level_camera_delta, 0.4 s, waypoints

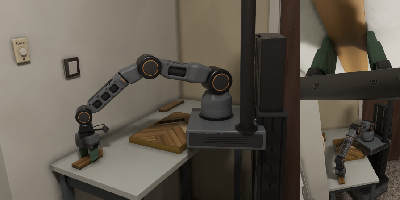R -305 579 1237, 0 100 0, 82 0 -57, 49. Base. Camera 602, -2 27 96, 100 7 0

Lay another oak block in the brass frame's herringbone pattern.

R504479503501498501490 B500500500
